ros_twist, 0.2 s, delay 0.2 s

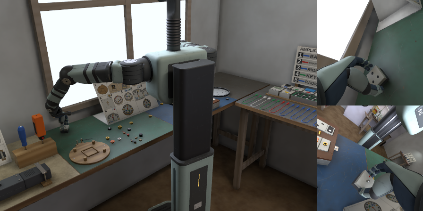R 497 -204 113, 0 1 -100, -86 51 0, 39, tips 13 13 105, 20 65 105, 5 65 105, -8 36 47. L 541 456 38, -1 0 -100, -88 47 1, 57, tips 12 -4 105, 20 -74 106, 5 -74 105, -8 -34 55. Base. Camera -1016 710 800, 79 -46 -40, -51 -86 -2

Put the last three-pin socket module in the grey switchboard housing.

right_twist: {linear: {x: 0.000, y: 0.000, z: 0.000}, angular: {x: 0.00, y: 0.00, z: 0.00}}
right_gripper: {position: 0.024}
right_thumb: {thumb_x: 0.000, thumb_y: 0.000, thumb_z: 0.000}
right_index: {index_x: 0.000, index_y: 0.000, index_z: 0.000}
right_middle: {middle_x: 0.002, middle_y: 0.006, middle_z: -0.004}
right_ring: {ring_x: 0.000, ring_y: 0.000, ring_z: 0.000}
left_twist: {linear: {x: 0.004, y: 0.002, z: -0.003}, angular: {x: 0.00, y: 0.00, z: 0.00}}
left_gripper: {position: 0.057}
left_thumb: {thumb_x: 0.000, thumb_y: 0.000, thumb_z: 0.000}
left_index: {index_x: 0.000, index_y: 0.000, index_z: 0.000}
left_middle: {middle_x: 0.000, middle_y: 0.005, middle_z: 0.001}
left_ring: {ring_x: 0.000, ring_y: 0.000, ring_z: 0.000}
cmd_vel: {linear: {x: 0.000, y: 0.000}, angular: {z: 0.00}}
